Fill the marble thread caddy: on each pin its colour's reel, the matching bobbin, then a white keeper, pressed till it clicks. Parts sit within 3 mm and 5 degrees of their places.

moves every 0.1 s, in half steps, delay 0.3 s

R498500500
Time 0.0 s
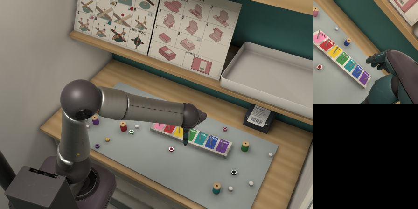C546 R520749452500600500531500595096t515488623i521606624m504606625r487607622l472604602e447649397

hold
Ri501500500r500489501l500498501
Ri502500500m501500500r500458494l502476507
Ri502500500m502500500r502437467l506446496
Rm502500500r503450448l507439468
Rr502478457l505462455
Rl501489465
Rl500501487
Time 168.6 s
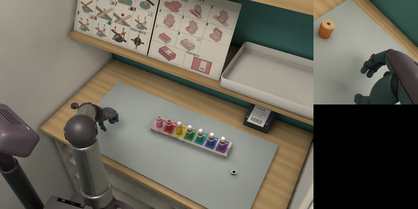C546 R427805509501600499550500587041t514519624i524575625m507575625r490540566l478539559e434700415

R425510518
R451506512
R474502506
hold
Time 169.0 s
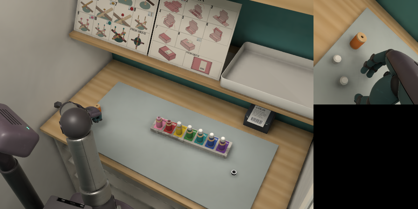C546 R408808514500600499550500587041t514519624i524575625m507575625r490540566l478539559e427703425

hold
hold
hold
hold
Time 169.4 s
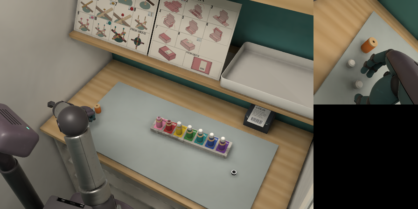C546 R401809516500600500550500587041t514519624i524575625m507575625r490540566l478539559e425705428

R503498497
R505498497
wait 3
R502514500t501506500i500495500m500494500
R501530502502500500500t501512500i500489500m500488500
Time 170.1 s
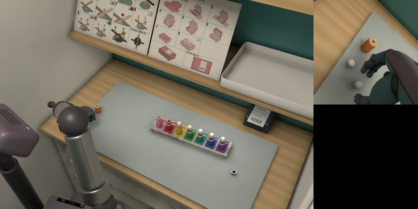C546 R402809516500600500550500587041t514519624i524575625m507575625r490540566l478539559e425705428

R502534500i500489500m500488500
R502528500t500510500i499489500m500489500
R500514498t500505500i499496500m500495500
Rt500502500i500496500m500496500
Ri500499500m499498499
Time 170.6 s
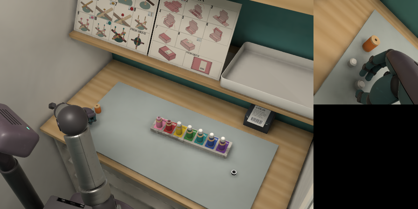C546 R402813517500600500550500587021t515529624i524565625m507564625r490540566l478539559e424706430

R505498497t500506498i499497499m499496498r500500498l501501498
R516490496t501512496i499496498m499495497r500500497
R530480495t500508498i499497499m500497499r500500497l501500497
R556470492500498500500t500508498i500496499m500496499r500500497l501500498
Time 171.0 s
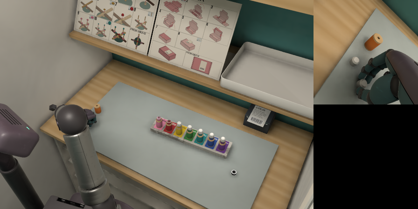C546 R402815517500600500550500587013t515532624i524560625m507559625r490540566l478539559e423706431

R581462490t500507498m500495499r500500497l500500498
R604456487i499495499r500500497l500500498
R619450485500498500500t500508498r500500497l500500498
R628448483
